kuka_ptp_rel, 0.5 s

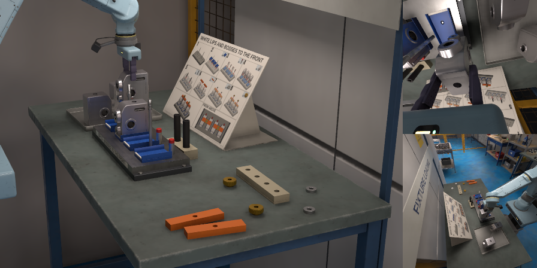R joints -23 29 -20 93 -9 71 -20, 576 84 189, 0 0 -100, -1 100 0, 51. Torso joints 520. Base. Camera -64 -1854 707, 40 86 -33, 91 -42 0

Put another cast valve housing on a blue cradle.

PTP_REL {A1 1.05, A2 -5.85, A3 -0.89, A4 11.59, A5 1.10, A6 -7.18, A7 -0.08}
GRIP(40.8)
